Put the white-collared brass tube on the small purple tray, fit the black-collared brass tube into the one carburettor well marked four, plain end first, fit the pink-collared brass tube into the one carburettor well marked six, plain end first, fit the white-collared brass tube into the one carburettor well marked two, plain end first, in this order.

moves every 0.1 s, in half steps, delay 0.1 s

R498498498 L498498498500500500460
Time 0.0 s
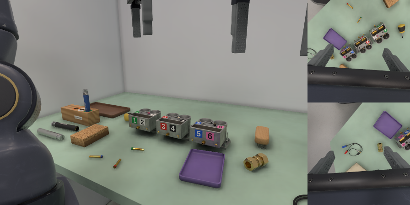C516 R539504321500600500474500596110e498445254 L493495387500600500474500596110e423439352

R499498494 L502504498500498500460
R501498490 L508514501500494500460
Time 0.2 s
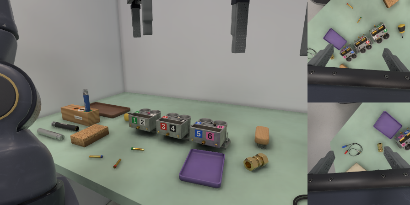C516 R539504321500600500474500596110e498445254 L493495387500600500474500596110e423439352

R504500482 L517532508500488500460
R505500472 L529550514500480500460
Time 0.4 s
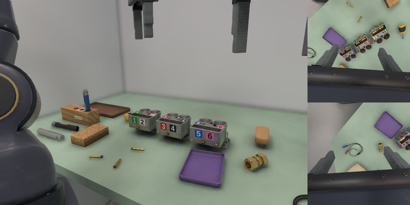C516 R539504320500600500474500596110e498444254 L495497387500600500471500596082e424439352

R506498465 L542572519500472500460
R509498459 L552584522500466498462
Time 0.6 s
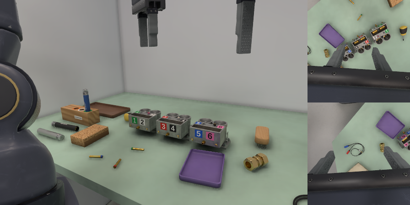C516 R540505317500600500474500596110e498444252 L498503389500600500463500593053e427439354

R512498455 L555594527502462498500
R512498451 L553596527502462500500
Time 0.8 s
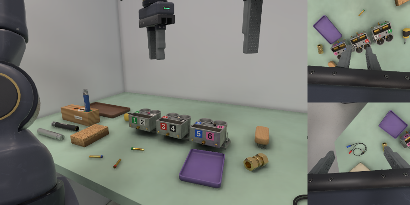C516 R541504313500600500473500596110e497443249 L504512392500600499452500588024e433440357

R512498449 L550592522500464500500
R513498447 L544592519500466498500
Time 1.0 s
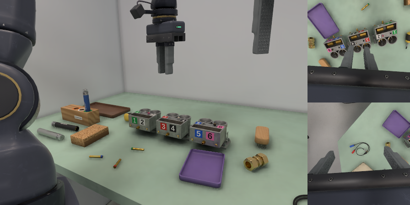C516 R542504308500600500473500596110e497442245 L509522395499600500441500580022e440441360

R510500449 L534588516502468498500
R510498451 L527588513502470498500
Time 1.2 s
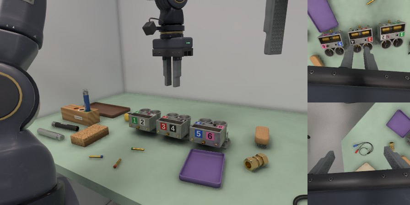C516 R544504303500600500474500596110e497441242 L514532397500600500431500573022e447443364

R509498457 L519580508500472498500
R509498463 L512574503500474498500
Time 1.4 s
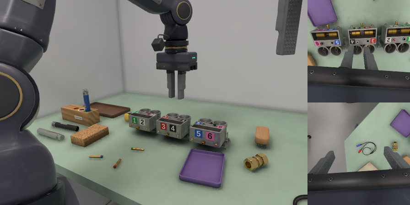C516 R545504299500600500474500596110e496440238 L516541398500600500424500565022e453445367

R506498470 L504562500500480500500
R502500480 L500542500
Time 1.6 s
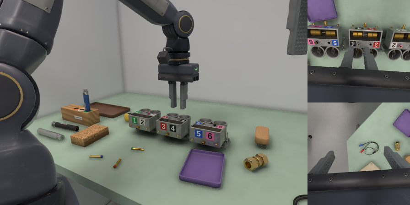C516 R546504295500600500474500596110e495440236 L518549399500600500418500558022e457447369

R501498490 L500520500502498498500
R499498494
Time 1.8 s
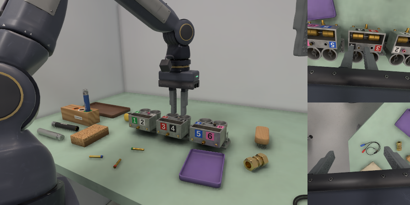C516 R546505294500600500474500596110e495440235 L518552399500600500417500556022e460449370

L498500498
L498498498500500500500
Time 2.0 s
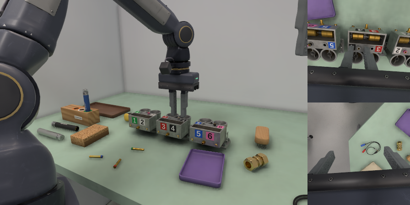C516 R546504293500600500474500596110e495440234 L518553399500600500417500556022e460449370

L498498498
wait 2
R498498498 L498496498
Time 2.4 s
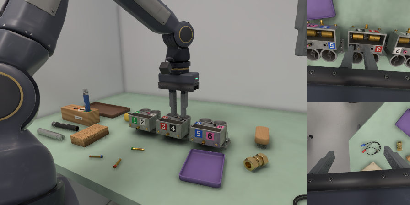C516 R546504293500600500474500596110e495440234 L518553399500600500417500556022e460449370

hold
R497498496 L499496496
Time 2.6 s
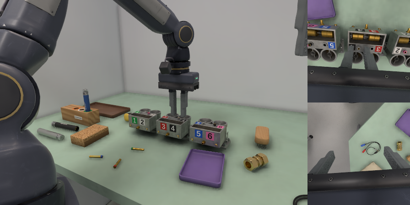C516 R546504293500600500474500596110e495440234 L518553399500600500417500556022e460449370

hold
R498498498 L498498498
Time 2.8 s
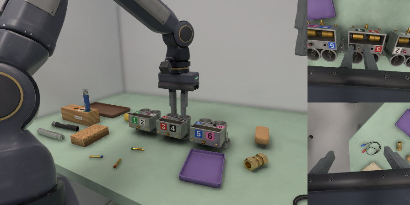C516 R546504293500600500474500596110e495440234 L518553399500600500417500556022e460449370

hold
L498504500
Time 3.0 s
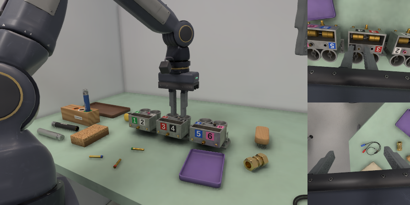C516 R546504293500600500474500596110e495440234 L518553398500600500417500556022e460449370

L498510500
L498512500
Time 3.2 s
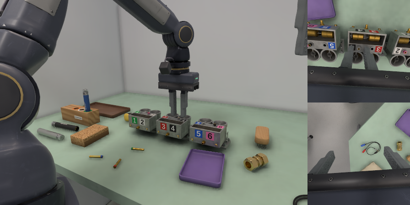C516 R546504293500600500474500596110e495440234 L518553399500600500417500556022e460449370

L498510500
hold
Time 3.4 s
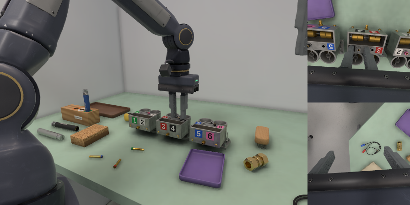C516 R546504293500600500474500596110e495440234 L518555399500600500417500556022e461449370

hold
L500498498
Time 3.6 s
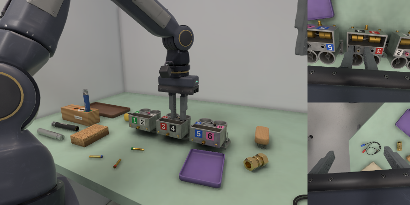C516 R546504293500600500474500596110e495440234 L518555399500600500417500556022e461450370

hold
hold
L498498498500500500478
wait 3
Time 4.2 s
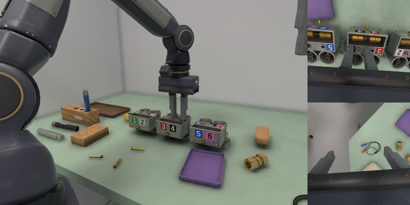C516 R546504293500600500474500596110e495440234 L518555399500600500417500556022e461450370

hold
hold
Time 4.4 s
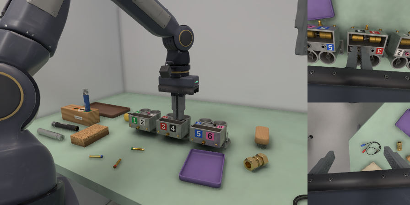C516 R546504293500600500474500596110e495440234 L518555399500600500417500556006e461450370

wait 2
L498490498
L498482498
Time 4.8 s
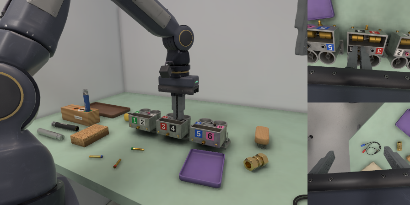C516 R546504293500600500474500596110e495440234 L518555399500600500417500556006e461450370

L498470498
L498460498
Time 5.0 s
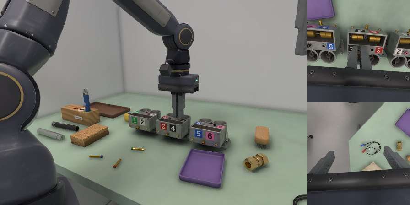C516 R546504293500600500474500596110e495440234 L518554399500600500417500556006e461449370

L498452498
L499450494
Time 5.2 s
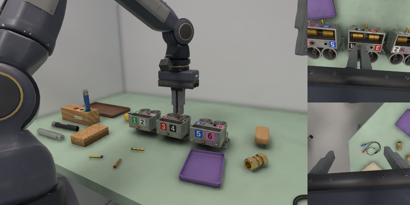C516 R546504293500600500474500596110e495440234 L518550399500600500417500556006e459448369

L505452478
L510458455
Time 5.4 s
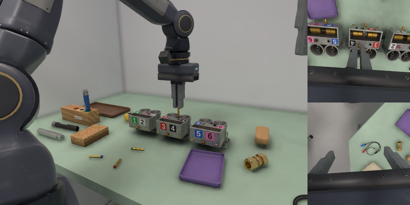C516 R546504293500600500474500596110e495440234 L517545399500600500417500556006e457447368

L517474426
L522486402
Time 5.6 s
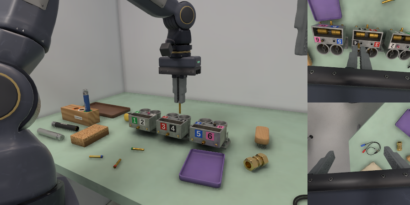C516 R546504293500600500474500596110e495440234 L519541395500600500417500556006e455445366

L525494392
L526498390
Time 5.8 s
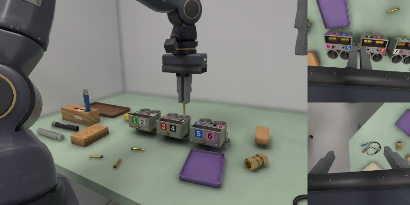C516 R546504293500600500474500596110e495440234 L521539385500600500417500556006e455444364

L525504392
L525514398
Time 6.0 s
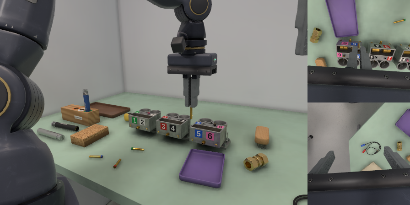C516 R546504293500600500474500596110e495440234 L524539374500600501417500556006e456443362

L517540428
L507564461
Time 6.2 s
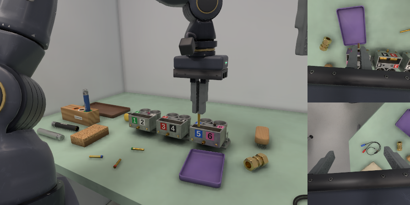C516 R546504293500600500474500596110e495440234 L526540363500600501417500556006e458443360

L499574488
L499568496
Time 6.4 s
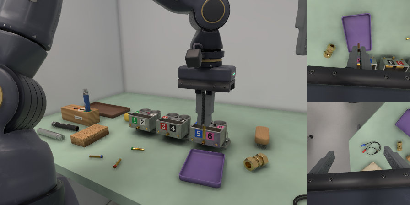C516 R546504293500600500474500596110e495440234 L528547359500600500417499556006e463444359

L498552500
L498532500
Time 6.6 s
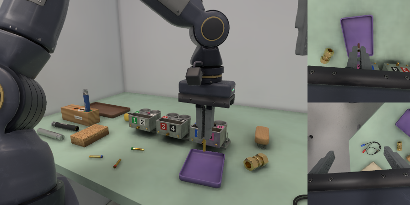C516 R546504293500600500474500596110e495440234 L528554358500600500417500556006e467446360

L498514500
hold
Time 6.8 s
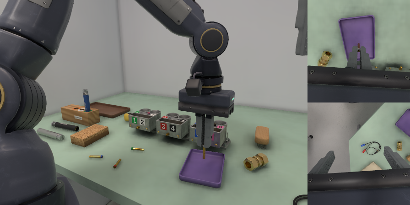C516 R546504293500600500474500596110e495440234 L527558358500600500417500556006e469447360

hold
L500506498
